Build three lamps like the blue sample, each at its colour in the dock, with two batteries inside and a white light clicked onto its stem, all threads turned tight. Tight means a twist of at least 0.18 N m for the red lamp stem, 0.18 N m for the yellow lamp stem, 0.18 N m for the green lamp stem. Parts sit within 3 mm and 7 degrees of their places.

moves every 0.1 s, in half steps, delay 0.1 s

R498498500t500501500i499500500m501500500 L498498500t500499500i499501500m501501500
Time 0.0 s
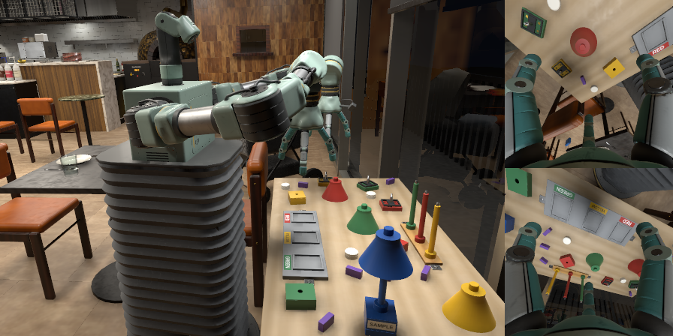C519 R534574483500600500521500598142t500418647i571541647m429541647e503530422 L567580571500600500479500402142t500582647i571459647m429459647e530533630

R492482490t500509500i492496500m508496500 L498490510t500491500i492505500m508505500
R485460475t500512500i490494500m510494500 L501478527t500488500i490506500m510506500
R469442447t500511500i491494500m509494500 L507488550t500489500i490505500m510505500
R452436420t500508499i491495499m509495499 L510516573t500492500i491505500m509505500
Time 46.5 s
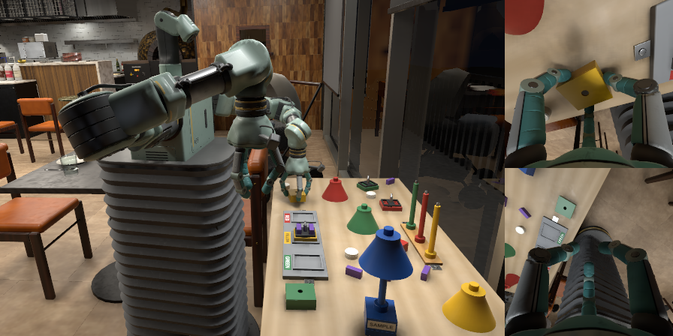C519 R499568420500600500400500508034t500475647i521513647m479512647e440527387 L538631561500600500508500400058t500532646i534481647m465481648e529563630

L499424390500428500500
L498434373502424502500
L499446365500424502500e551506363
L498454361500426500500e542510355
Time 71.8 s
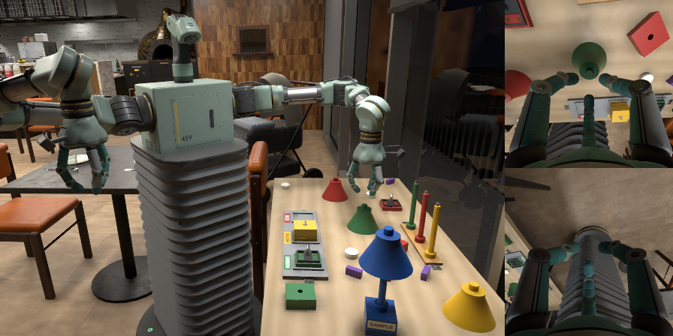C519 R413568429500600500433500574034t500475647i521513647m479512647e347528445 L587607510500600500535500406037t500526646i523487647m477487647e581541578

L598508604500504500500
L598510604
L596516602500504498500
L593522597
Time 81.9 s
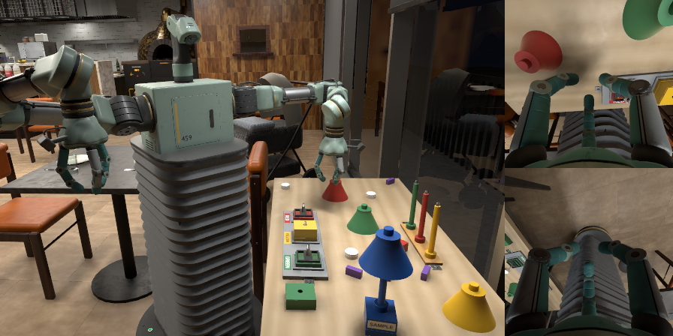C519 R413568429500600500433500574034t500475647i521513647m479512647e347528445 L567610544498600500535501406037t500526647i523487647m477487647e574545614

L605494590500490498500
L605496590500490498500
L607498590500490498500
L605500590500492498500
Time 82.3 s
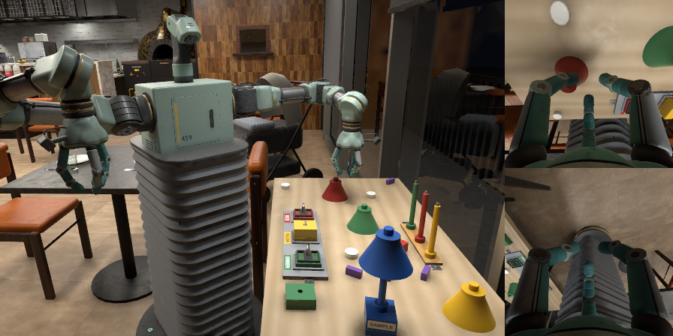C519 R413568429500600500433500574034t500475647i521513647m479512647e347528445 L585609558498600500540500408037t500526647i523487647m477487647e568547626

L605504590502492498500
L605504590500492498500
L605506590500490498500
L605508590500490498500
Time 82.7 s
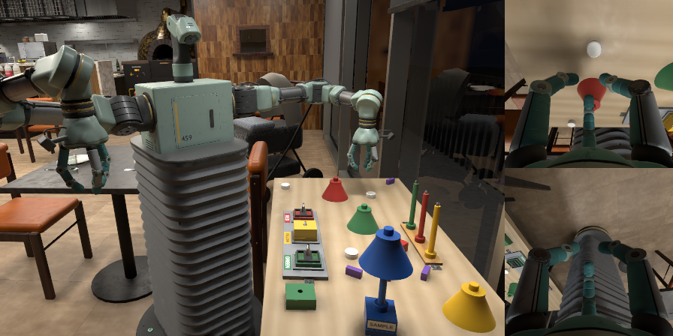C519 R413568429500600500433500574034t500475647i521513647m479512647e347528445 L603610572498600500544501410037t500526647i523487647m477487647e565547631

L605512590500490498500
L603516587500490498500
L600522584501490496500
L595526579501490496500
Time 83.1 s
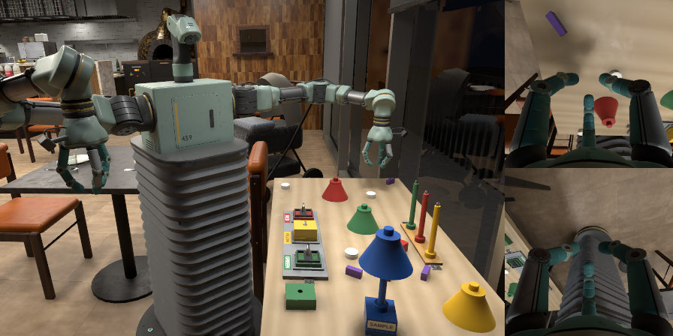C519 R413568429500600500433500574034t500475647i521513647m479512647e347528445 L621612587498600499550500413037t500526647i523487647m477487647e566547630

L582532571503492496500
L566536558502494498500e531504447
L542540537e525506456
L522540521e516506469
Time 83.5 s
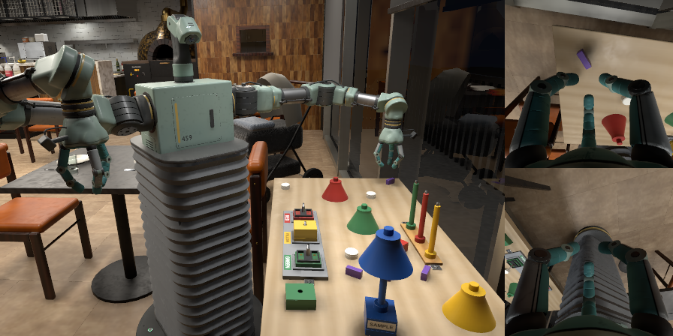C519 R413568429500600500433500574034t500475647i521513647m479512647e347528445 L636618599499600500554500416037t500526647i523487647m477487647e570548622

L508528510e510504481
L501514504
hold
L498498500
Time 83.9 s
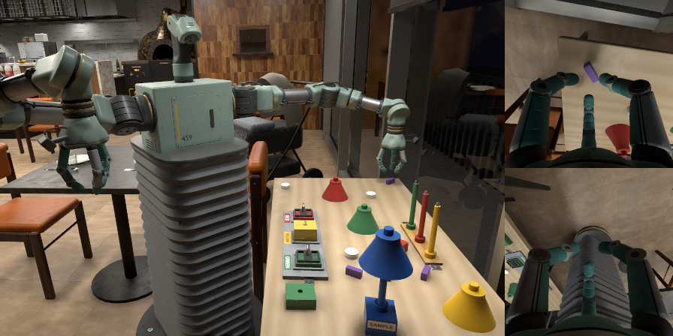C519 R413568429500600500433500574034t500475647i521513647m479512647e347528445 L639623602499600500554501416037t500526647i523487647m477487647e572548618

hold
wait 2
L496512497498500498500
L496530497498502498500
L494546497
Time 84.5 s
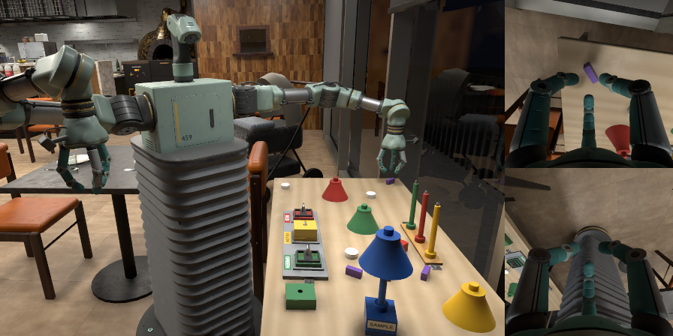C519 R413568429500600500433500574034t500475647i521513647m479512647e347528445 L639624601500600500554500416037t500526647i523487647m477487647e572548618

L496550499
L498542500
L498530502
hold
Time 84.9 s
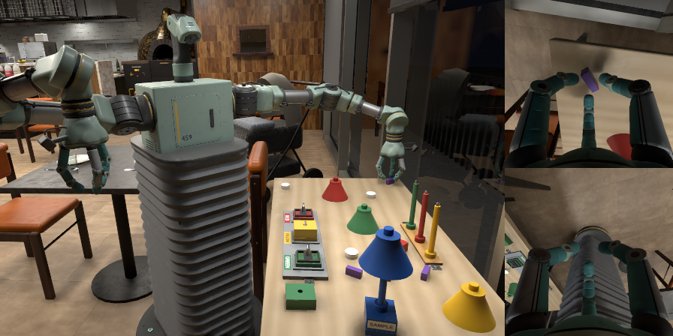C519 R413568429500600500433500574034t500475647i521513647m479512647e347528445 L639632601500600500554500416037t500526647i523487647m477487647e573551616

hold
L498498502
hold
hold
hold
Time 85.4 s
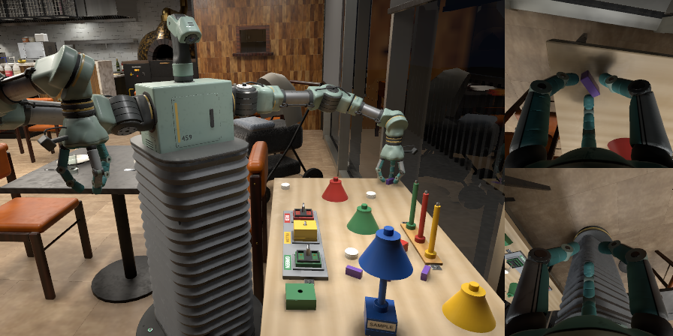C519 R413568429500600500433500574034t500475647i521513647m479512647e347528445 L639634601500600500554500416037t500526647i523487647m477487647e574551615

Lt500497501i497501501m502501501
hold
Lt500497501m502501501
Lt500497501i497502500m503502500
Lt500497501i497502500m503502500
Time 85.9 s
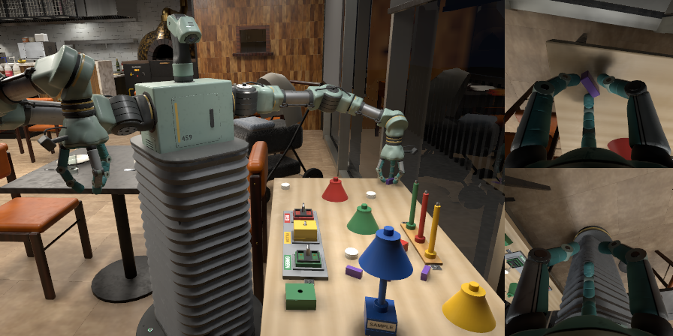C519 R413568429500600500433500574034t500475647i521513647m479512647e347528445 L639634601500600500554500416032t500523648i520488648m479488648e574551615

Lt500496500i497502499m504502499
Lt500494499i496502499m504502499
Lt500494499i496503499m504502499
Lt500494499m504502500
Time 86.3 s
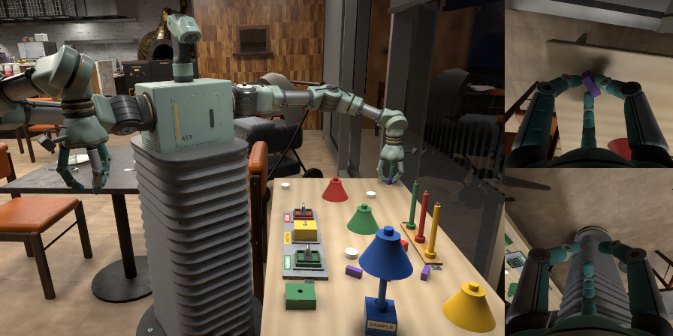C519 R413568429500600500433500574034t500475647i521513647m479512647e347528445 L639634601500600500554500416023t500518648i516490647m483490647e574551615

Lt500494499m503503500
Lt500492498i498503500
Lt500491496i498504499m504505498
Lt500490495i498505499m504507497
Lt500490495i497507498
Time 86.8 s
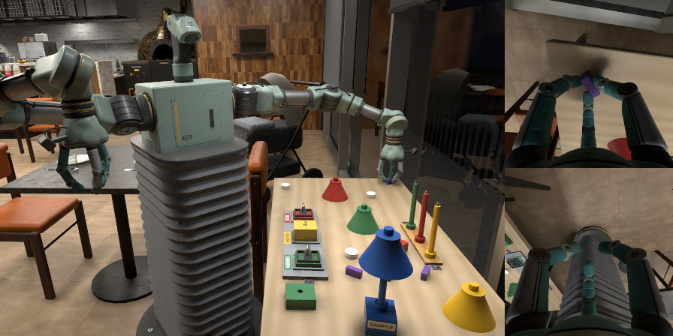C519 R413568429500600500433500574034t500475647i521513647m479512647e347528445 L639634601500600500554500416020t500516649i516490648m485490648e574551615

L494482497t500490495
L487456491500496500500
L468434476500488500500
L442426452500478500500
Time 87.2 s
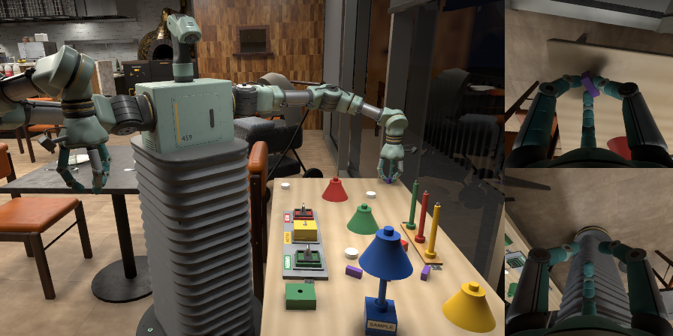C519 R413568429500600500433500574034t500475647i521513647m479512647e347528445 L638632601500600500554500416019t500515648i516490648m485490648e573550616

L418434431500470500500
L402444416500466500500
L395452410500466500500
L392460408500468500500
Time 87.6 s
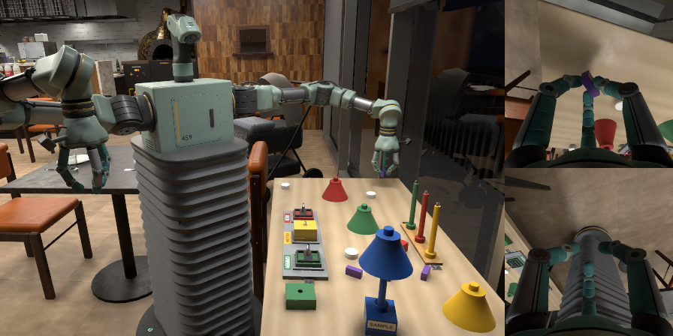C519 R413568429500600500433500574034t500475647i521513647m479512647e347528445 L627622591501600500566499424019t500515648i516490648m485490648e568547627

L390466407500468500500
L390470407500470502500
L390472407500470502500
L390476407500472502500
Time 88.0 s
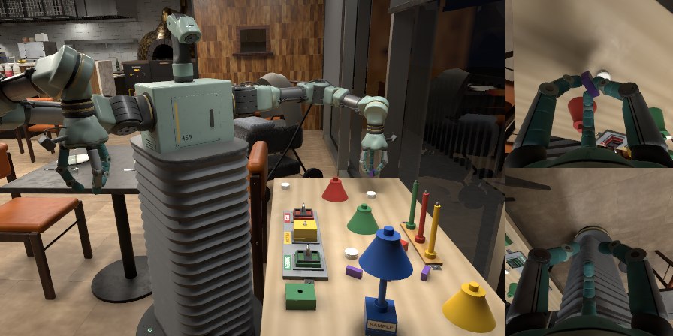C519 R413568429500600500433500574034t500475647i521513647m479512647e347528445 L609616576501600500578499438019t500515648i516490648m485490648e565547630

L388478405498472502500
L388482405498472502500
L388482405498470502500
L390486407500470502500
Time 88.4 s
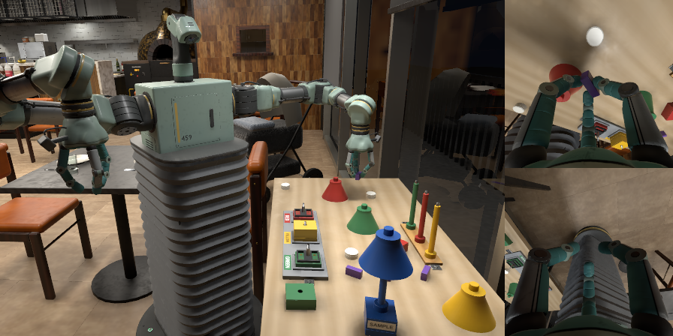C519 R413568429500600500433500574034t500475647i521513647m479512647e347528445 L591613560501600500587499451019t500515648i516490648m485490648e568546627

Re502502498 L390488407500470500500e540490420
L390490407500470500500
L390492405500470500500
L390496407500468502500
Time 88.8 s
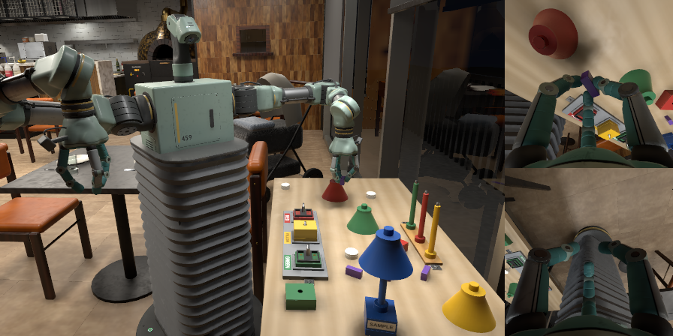C519 R413568429500600500433500574034t500475647i521513647m479512647e347528445 L573611544501600500594499466019t500515648i516490648m485490648e574546614

L390504407500468502500
L393512410498468502500
L405524421498472502500e519514371
L423538436498480502500
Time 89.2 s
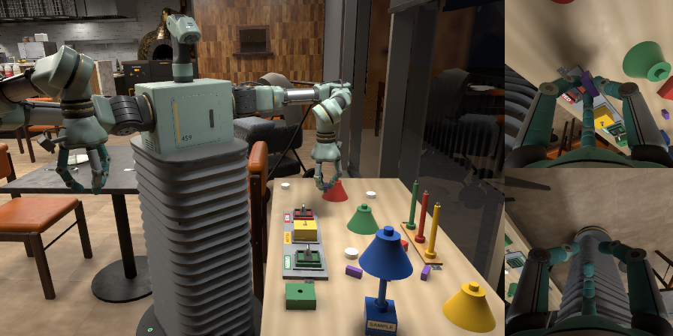C519 R413568429500600500433500574034t500475647i521513647m479512647e347528445 L555612529501600500599499484019t500515648i516490648m485490648e580545594

L449548458498486502500
L471554480
L489544494
L498528502500500500500
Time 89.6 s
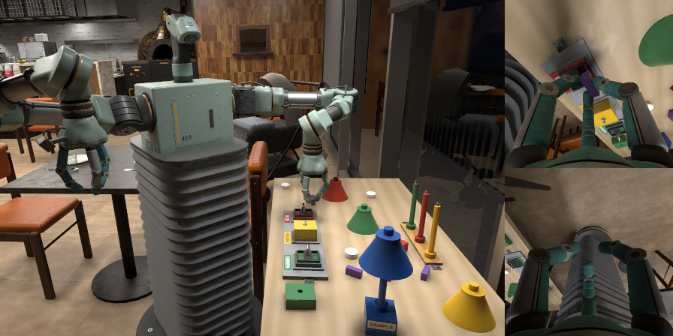C519 R412568429500600500433500574034t500475647i521513647m479512647e347528445 L545619520501600500600499493019t500515648i516490648m485490648e581550579

hold
hold
hold
hold
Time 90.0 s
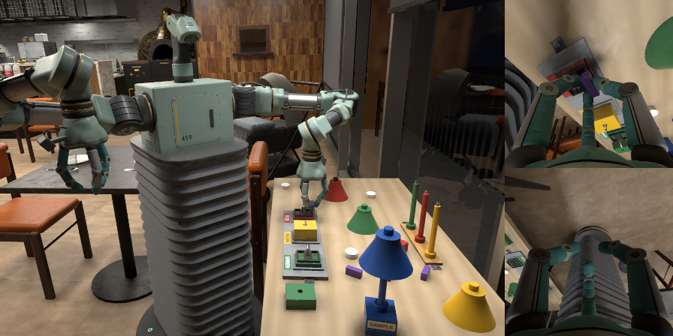C519 R412568429500600500433500574034t500475647i521513647m479512647e347528445 L544623520501600500600499493019t500515648i516490648m485490648e581552579

L493500503504500491500
L487504504510500481500
L481506502514500472500
L480506500516500470500
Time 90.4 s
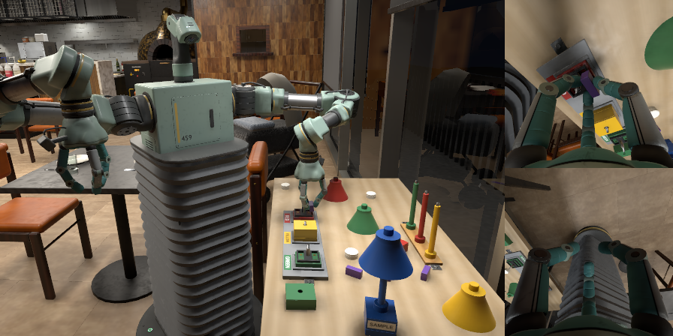C519 R413568429500600500433500574034t500475647i521513647m479512647e347528445 L544623520507600503600494493019t500515648i516490648m485490648e581552575

L485508501
L491510502506500489500
L496508501
L494504499
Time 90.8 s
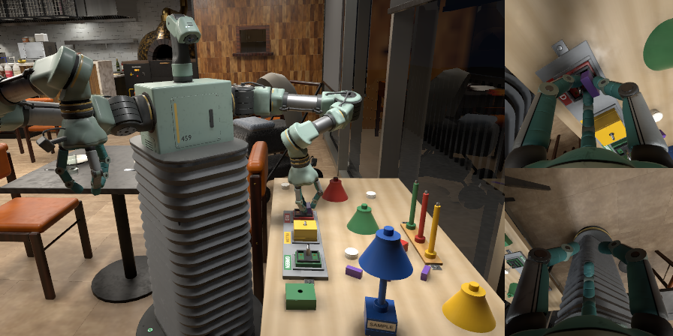C519 R412568429500600500433500574034t500475647i521513647m479512647e347528445 L542625520518598509598483493019t500515648i516490648m485490648e580551564

L493500497
L493500497
L496498497500498508500
L502498498501498516500
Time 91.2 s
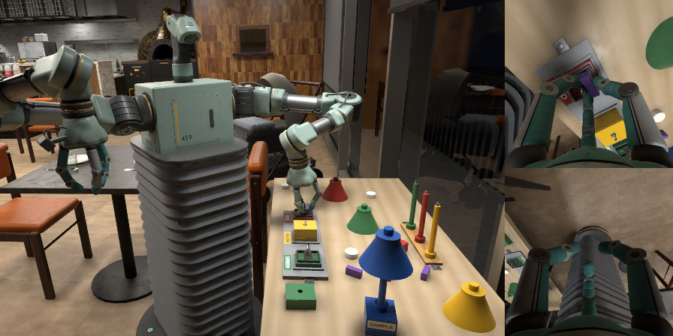C519 R412568429500600500433500574034t500475647i521513647m479512647e347528445 L541626519518598509598483493019t500516648i516490648m485490648e579552562

L506500499501498525500
L506500499499498526500
L508502502495498526500
L507504505488498522500
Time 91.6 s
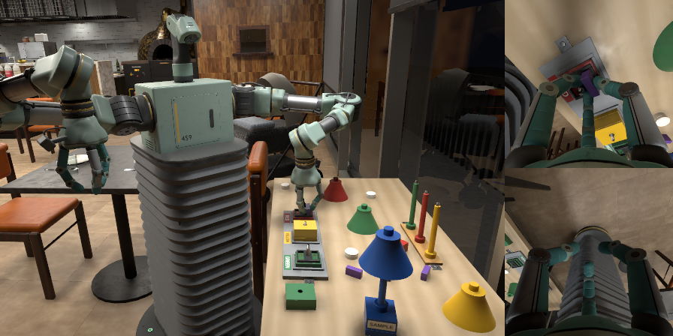C519 R413568429500600500433500574034t500475647i521513647m479512647e347528445 L541626519505599510600495494019t500516648i516491648m485490647e580553567

L507506507483500515500
L504506509482500509500
L502502509487500504500
L501500506491500502500
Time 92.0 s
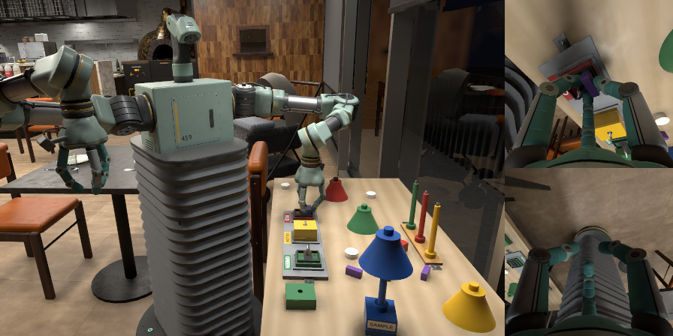C519 R412568429500600500433500574034t500475647i521513647m479512647e347528445 L542627520497600502600503494019t500516648i516491648m485490647e581555577

hold
hold
hold
hold
hold
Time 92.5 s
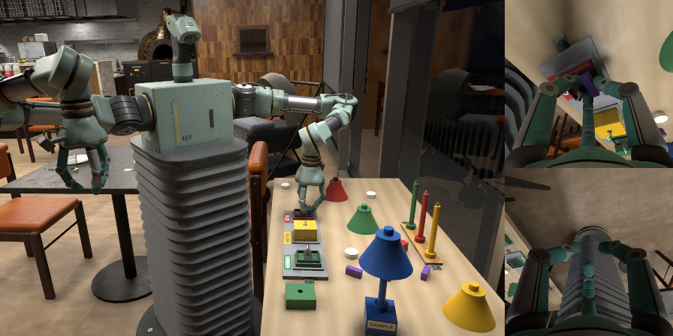C519 R412568429500600500433500574034t500475647i521513647m479512647e347528445 L542627520496600499600504494019t500516648i516491648m485490647e581556580

hold
L502498502
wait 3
Lt500503499i503499499m497499499
hold
Lt500503499
